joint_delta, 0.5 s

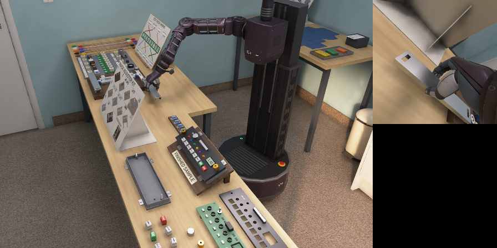R joints 90 53 -115 85 52 -46 69, 592 -312 823, 0 -5 -100, 97 -24 1, 31, tips 13 18 104, 18 61 105, 4 61 105, -8 34 48, -17 32 46. Torso joints 614. Base. Camera 1489 1125 1707, -52 -65 -55, -78 62 0

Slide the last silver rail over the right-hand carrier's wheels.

R501517500496517512474485t505541481i499477492m500479491r500500500l500500500 B500500500
